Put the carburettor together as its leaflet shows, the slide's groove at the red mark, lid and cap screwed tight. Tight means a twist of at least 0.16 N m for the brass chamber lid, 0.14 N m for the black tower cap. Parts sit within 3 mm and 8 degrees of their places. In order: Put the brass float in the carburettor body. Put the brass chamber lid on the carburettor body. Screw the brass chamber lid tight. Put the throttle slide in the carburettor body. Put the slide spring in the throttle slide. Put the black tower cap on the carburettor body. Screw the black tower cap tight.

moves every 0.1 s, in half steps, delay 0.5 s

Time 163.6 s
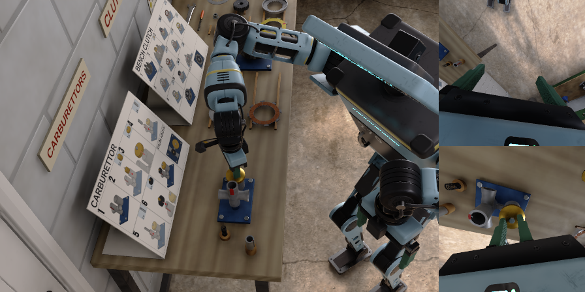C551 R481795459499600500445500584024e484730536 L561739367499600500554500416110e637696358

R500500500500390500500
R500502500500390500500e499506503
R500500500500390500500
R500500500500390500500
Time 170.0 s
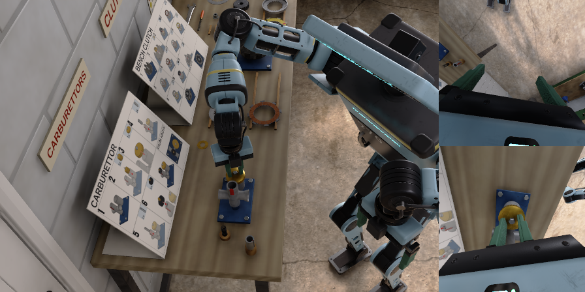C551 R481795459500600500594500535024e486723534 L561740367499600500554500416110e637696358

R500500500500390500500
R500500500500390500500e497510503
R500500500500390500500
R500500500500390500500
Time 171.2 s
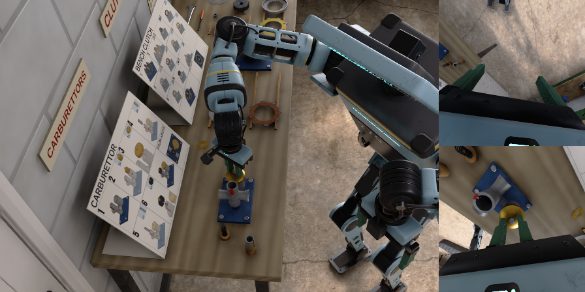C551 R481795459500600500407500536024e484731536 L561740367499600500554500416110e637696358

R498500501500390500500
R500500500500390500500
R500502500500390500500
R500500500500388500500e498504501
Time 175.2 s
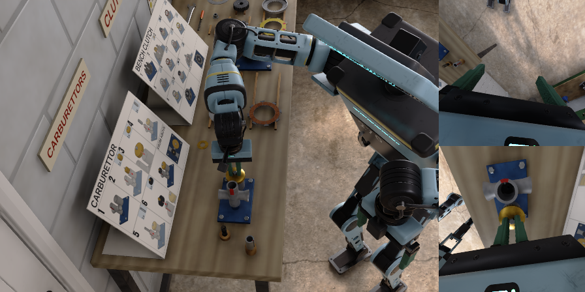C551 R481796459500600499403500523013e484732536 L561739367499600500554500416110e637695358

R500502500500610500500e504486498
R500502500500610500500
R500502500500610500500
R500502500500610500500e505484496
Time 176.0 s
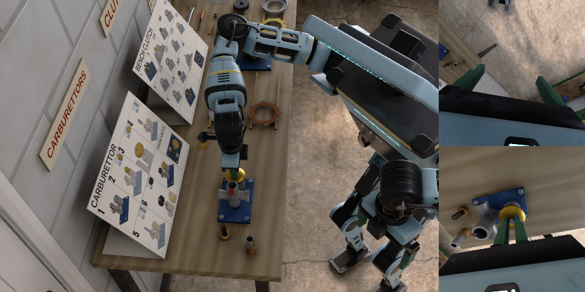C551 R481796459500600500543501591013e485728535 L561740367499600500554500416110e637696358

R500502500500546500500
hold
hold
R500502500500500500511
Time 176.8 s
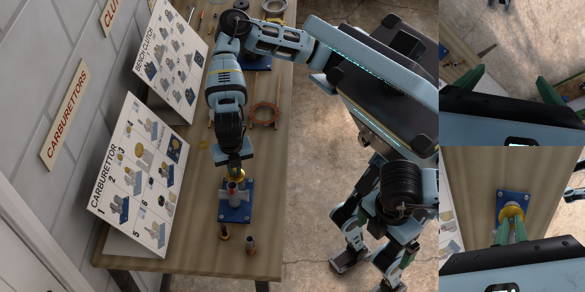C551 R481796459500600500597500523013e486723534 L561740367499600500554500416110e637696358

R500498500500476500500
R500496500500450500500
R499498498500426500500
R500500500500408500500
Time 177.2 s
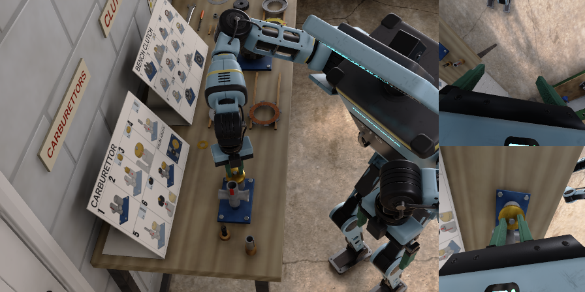C551 R481796459500600500597500523024e486723534 L561740367499600500554500416110e637696358

R500500500500398500500e497510503
R500498500500396500500
R500500500500398500500
R500500500500398500500
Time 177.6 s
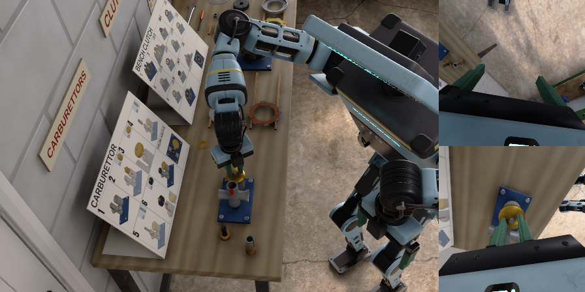C551 R481796459500600500578500562024e486725535 L561740367499600500554500416110e637696358

R500500500500396500500e498506501
R500500500500396500500
R500500500501398502500
R500500500501398502540
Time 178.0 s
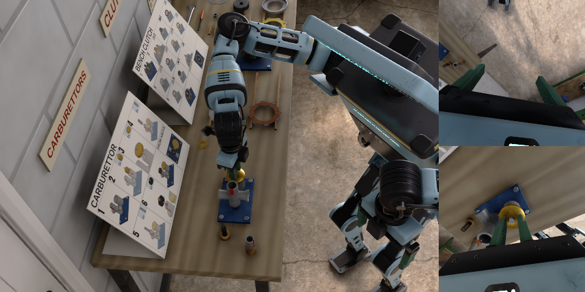C551 R481795459500600499522501598024e485728535 L561740367499600500554500416110e637696358

R500500500500398500540
R500500500500396500540e498508501
R500500500500396500526
R500500500500398500500
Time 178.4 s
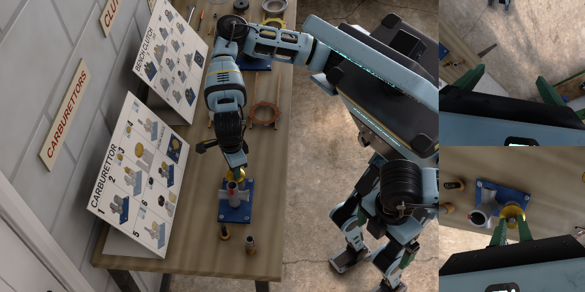C551 R481795459500600500438500579024e484730536 L561740367499600500554500416110e637696358

R498506501500414500500e498510501
R498514501500432500500
R500520500500458500500
R502524499500482500500
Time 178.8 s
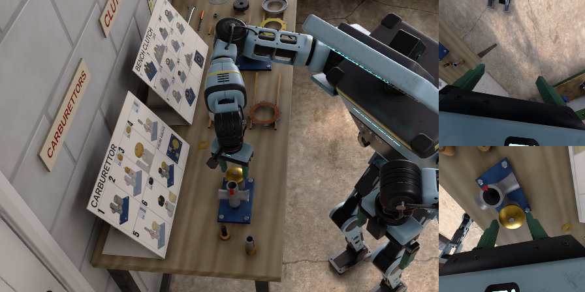C551 R481795459500600499401500512070e484732536 L561739367499600500554500416110e637696358

R503518501500494500500
R500506500500498500460
R500500500500500500460
R500500500500502500460
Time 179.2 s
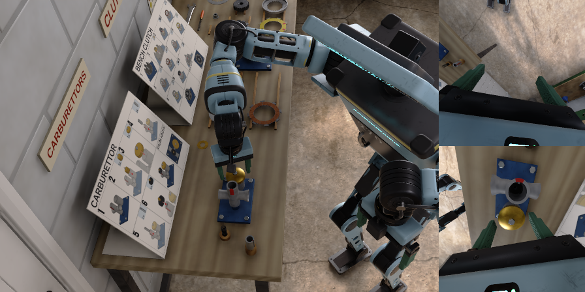C551 R481798459500600499405499470070e483735536 L561740367499600500554500416110e637696358

R500500500500502500490
R500500500500502500490
R500500500500522500490
R500500500500548500500e500492500
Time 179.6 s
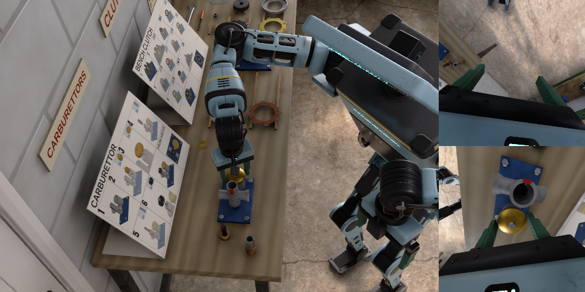C551 R481800459500600499405499468057e483736536 L561740367499600500554500416110e637696358

R500500500500564500500
R500500500500568500500
R500500500500568500500
R500500500500568500500e504490500
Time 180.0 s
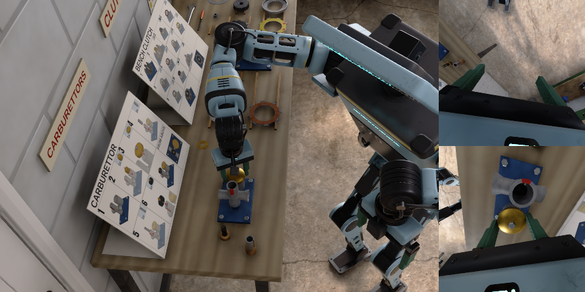C551 R481800459500600499403499475057e483736536 L561740367499600500554500416110e637696358

R500500500500564500500
R500500500500556500500
R500500500500546500500
R500500500500538500500
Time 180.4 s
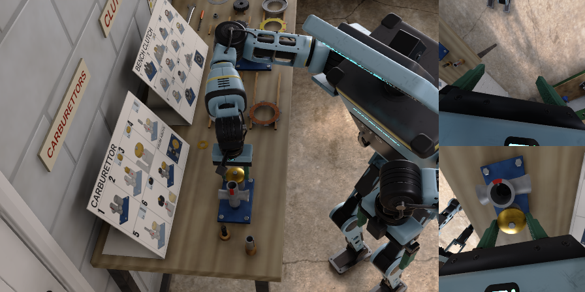C551 R481800459500600500405500530057e483735536 L561740367499600500554500416110e637696358

R500500500500530500500
R500500500500522500500
R500500500500514500500
hold
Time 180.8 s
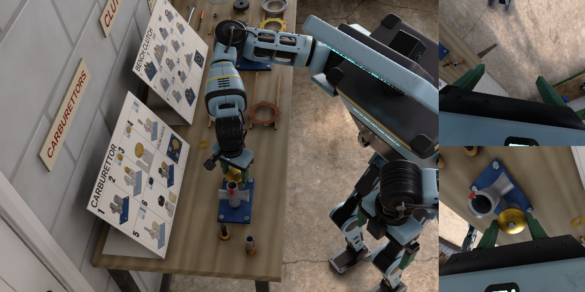C551 R481800459500600500421500562057e483734536 L561740367499600500554500416110e637696358

hold
R500500500500502500511
hold
hold
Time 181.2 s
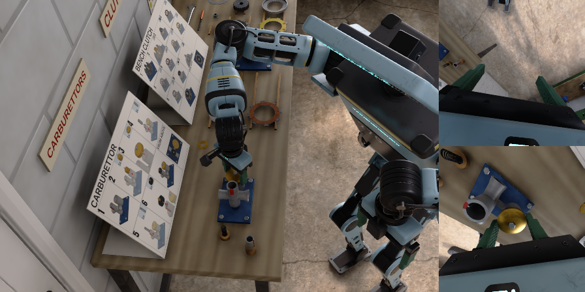C551 R481800459500600500432500574057e483733535 L561740367499600500554500416110e637696358

hold
hold
hold
R501480497500498500500
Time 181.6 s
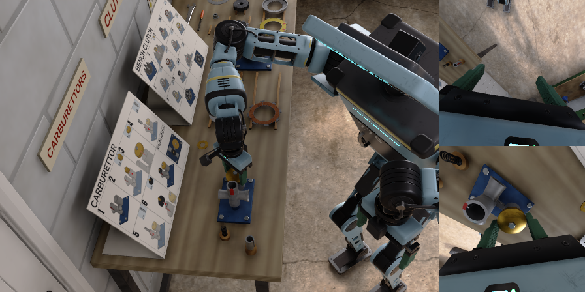C551 R481800459500600500433500574068e483733535 L561740367499600500554500416110e637696358

R500460491500490500500e505478496
R504446470500466500500e505472476
R508444446500440500500e503476453
R511462427500418500500e500490432
R511480416500406500478e501502419
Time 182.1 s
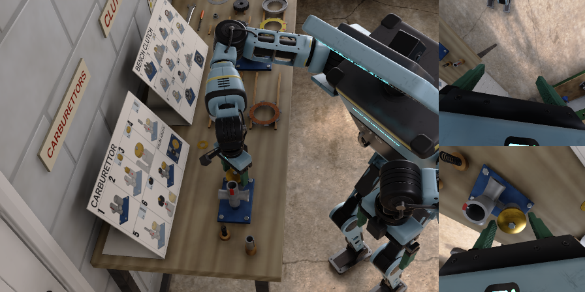C551 R481797458500600500432500573068e483733535 L561740367499600500554500416110e637696358

R512494415500402500500e503508415
R514500415500400500500e508510415
R513500413500400500500
R513502413500400500500
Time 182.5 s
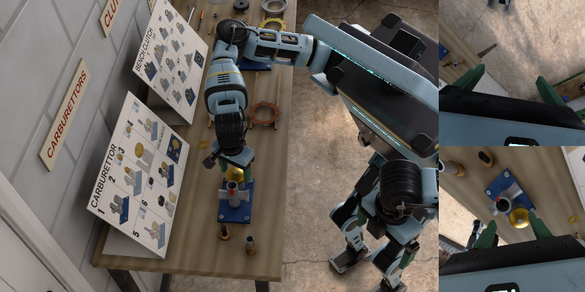C551 R483787446500600499405500532068e484728526 L561740367499600500554500416110e637696358

R512506414498400501500
R511512418498404501500
R512526433500422500500
R508536450500442500500
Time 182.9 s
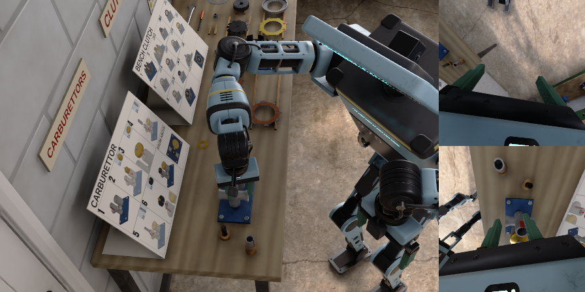C551 R486787429500600500406500467046e486731507 L561739367499600500554500416110e637696358

R504542470498464501500
R501538487498484501500
R499526498500494500500
R500516500
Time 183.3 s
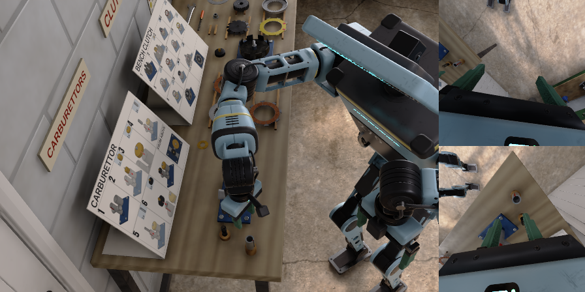C551 R488790412500600500448500414046e491736489 L561740367499600500554500416110e637696358

hold
R500502500
hold
R500500500
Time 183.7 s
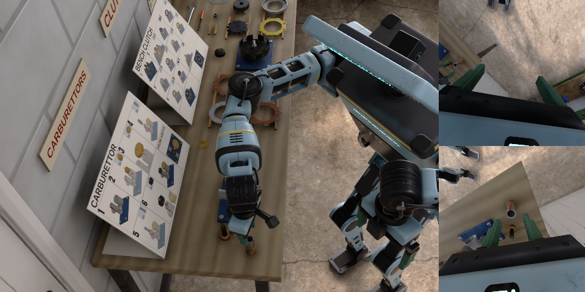C551 R489798408501600500464500407046e492741485 L561740367499600500554500416110e637696358

hold
hold
R502512499
R504524500
R504528500
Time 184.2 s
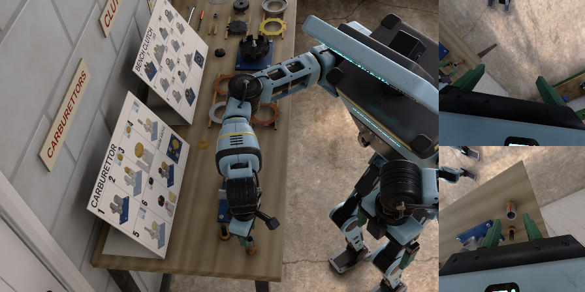C551 R489798408500600500464500407046e492741485 L561740367499600500554500416110e637696358

R504522500
R504512498
R502504499
hold
R500500500500500500460
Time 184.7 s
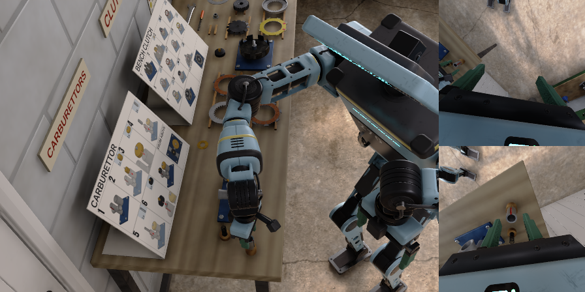C551 R489803408500600500464500407046e492743485 L561740367499600500554500416110e637696358

R500500500500500500460
R500500500500500500464
hold
hold
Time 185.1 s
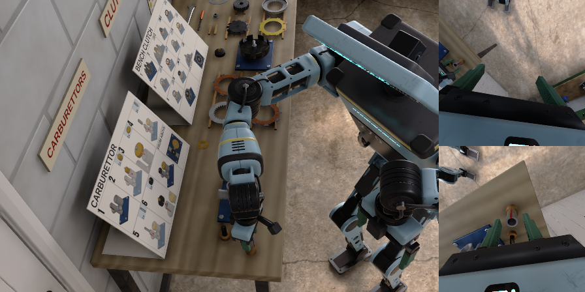C551 R490804408500600500464500407044e492744485 L561740367499600500554500416110e637696358

hold
R500480500
R499456503500502500500e502470505
R496432515498514501500
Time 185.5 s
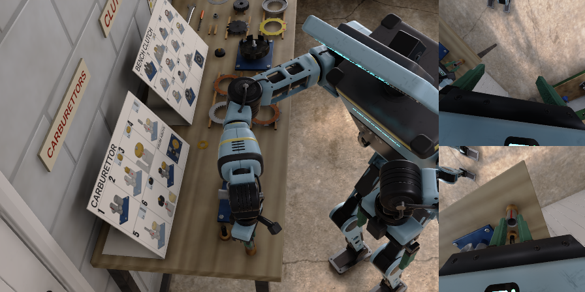C551 R490804408500600500464500407023e492744485 L561740367499600500554500416110e637696358

R490420531500530500500
R484422553500552500500
R479430571500568500500
R475438581500576500500
R474444584501580497500e486462576
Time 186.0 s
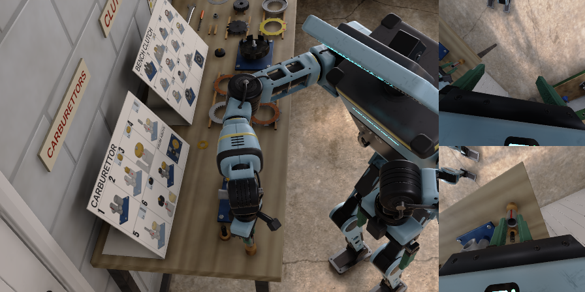C551 R489793410500600499457499410023e491739487 L561740367499600500554500416110e637696358

R476450583501582497500e492460580
R478458582502580499500e494472579
R480480568500568500500e495486566
R484512553502552499500
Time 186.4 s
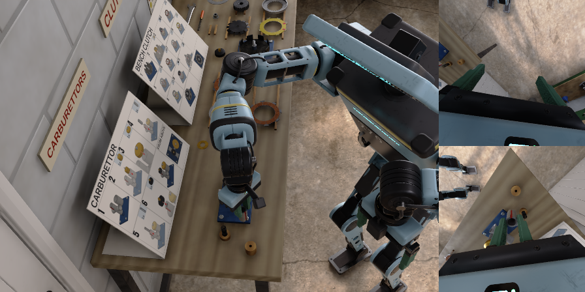C551 R485778425500600499418499443023e488730501 L561740367499600500554500416110e637696358

R491528528502528499500
R497538508
R500530500
R500516500
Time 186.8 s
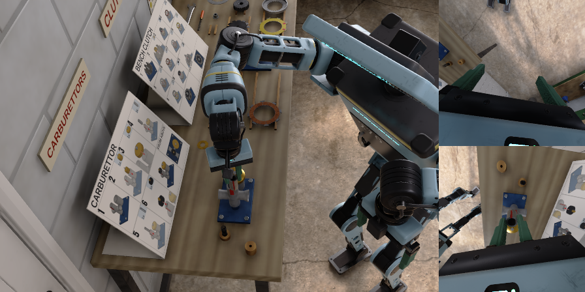C551 R480772440500600499401500490023e486724518 L561740367499600500554500416110e637696358

hold
R500502500
hold
hold
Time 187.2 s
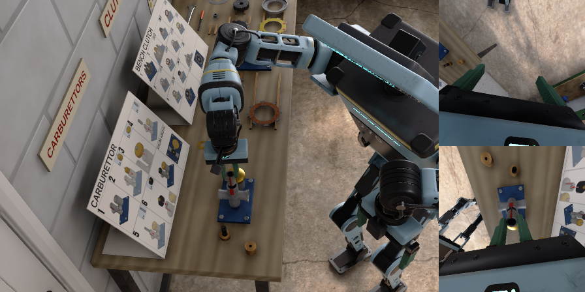C551 R479779444500600500400500502023e485726521 L561740367499600500554500416110e637696358

hold
R500502500
R500506500
R500510500
R500512500
